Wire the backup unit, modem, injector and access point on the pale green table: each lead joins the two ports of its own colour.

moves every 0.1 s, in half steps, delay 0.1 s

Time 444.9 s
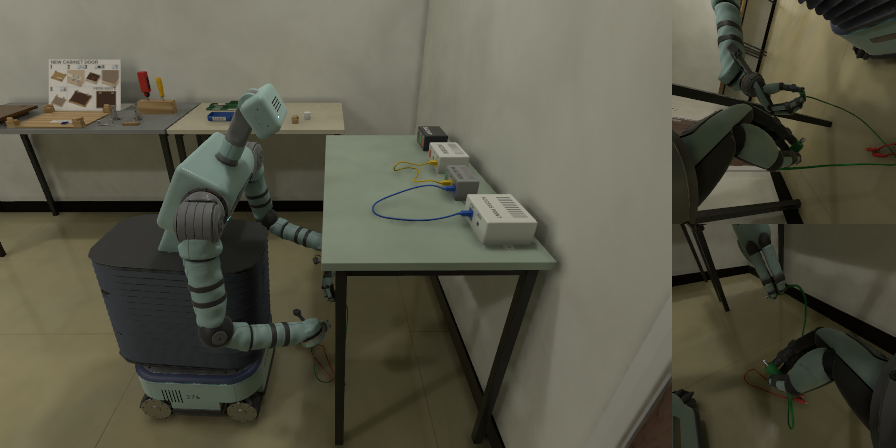C530 R481752501458574552585513551008t513528604i520549605m505548605e418689439 L497739528532592479528512595007t513473605i520453605m505454605e428689591

R512510497523538511500 L494498502490498497500
R512510497523538509500 L494498502492498494500
R512510495524536507500e494500508 L492500502492498494500
R510510497524536505500e498500502 L494500502490498497500
R510510495524536505500e495502516 L494498502490496497500
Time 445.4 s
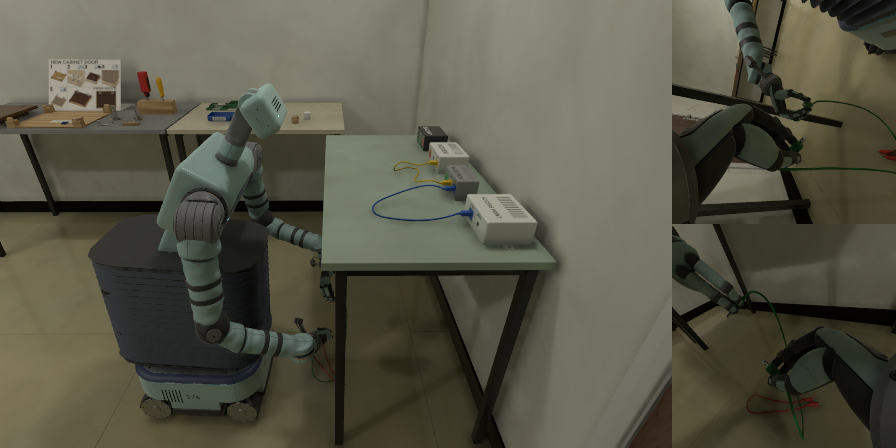C530 R485755501475555580597513521008t513528604i520549605m505548605e415690443 L496740529537589472526520595007t513473605i520453605m505454605e424689591

R508510498524534503500 L494498502492496496500
R506508500520530501500 L494498502492498496500
R506504500514522501500
R502502500510514501500 L496498500498498498500
hold
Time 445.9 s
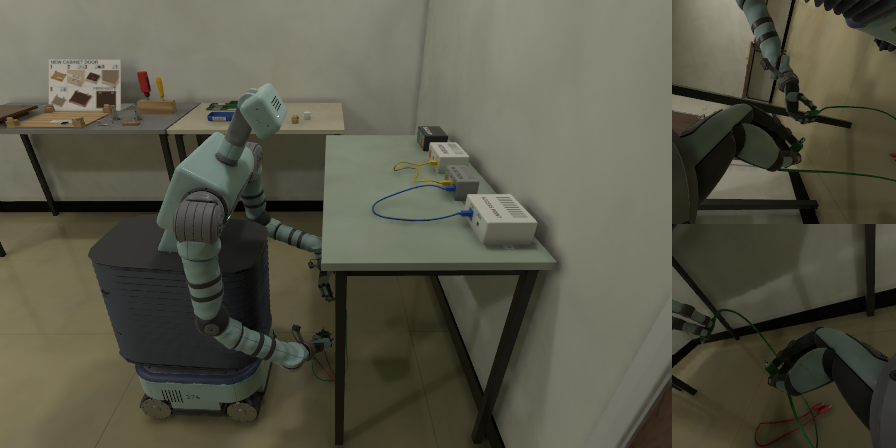C530 R488758501497538592599514497008t513528604i520549605m505548605e412691450 L495740529539586467524525594007t513473605i520453605m505454605e421689591

R500496500
Rt500511497m500494497
hold
hold
R500496504 L500496500498500498500
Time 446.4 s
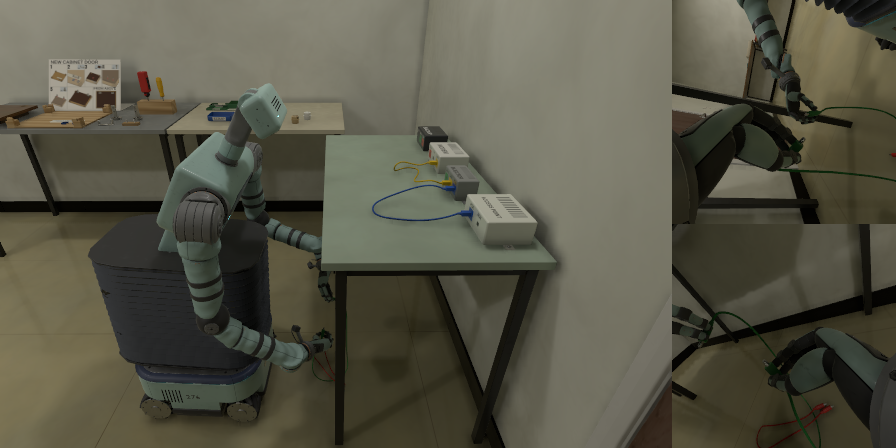C530 R488758501499537593599514496008t512528605i520549605m505548605e412691452 L494740529540585467524526594007t513473605i520453605m505454605e420689591

R503498510
R505498520 L500498498498500498500
R507498526500498500500 L500498498496500498500
R508498532 L498496500494500498500
R508498534502498500500 L498496500494498496500
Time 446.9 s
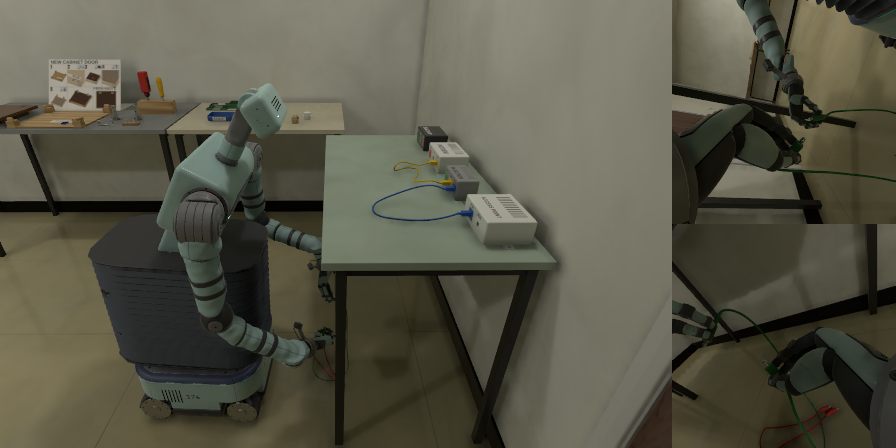C530 R490758506498537593599514497008t512528605i520549605m505548605e414691454 L495740529541584464524528593007t513473605i520453605m505454605e420689590

R508498534502498500500 L500498500496498496500
R510498533502496498500 L500498500496500496500
R510498533 L500496500494500496500
R510498535500498500500e527498513 L500498500494498496500
R508498534500498500500e528498506 L498498498496498496500
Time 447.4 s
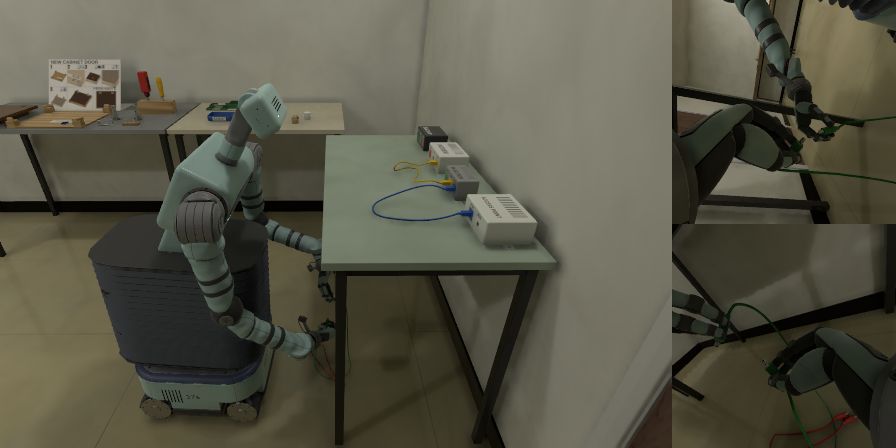C530 R492758515496535593599514499008t512528605i520549605m505548605e420691460 L495740529544580460524532592007t513473605i520453605m505454605e418689590

R508498532e533496508 L498496498496498496500
R510498532502498500500e535494512 L500496498494498498500
R510496533e537494516 L500498500494500498500
R508498532500498500500e535494516 L500498500496500496500
R508496528500496500500e533492514 L498496500496498496500
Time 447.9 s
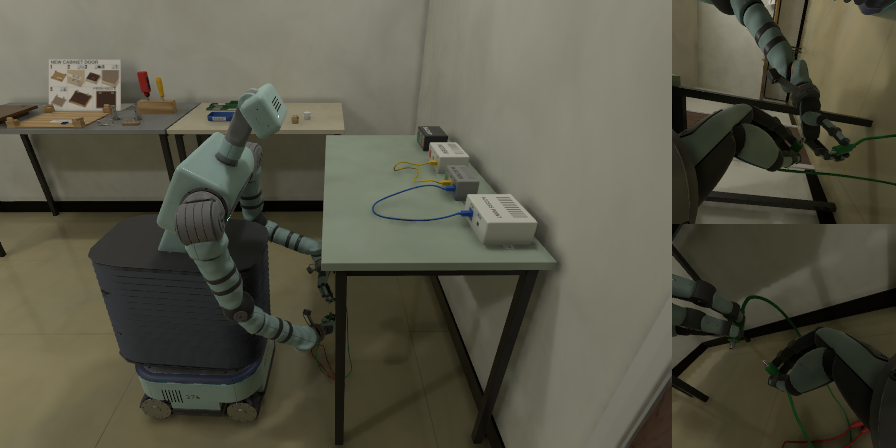C530 R495759525494534594599514501008t512528605i520549605m505548605e428689462 L495740528546577457524536590007t513473605i520453605m505454605e417690588

R503496520e527494511
R503496512e518496507 L500496498498500498500
L498498498
L492502498
L486504497498500500500
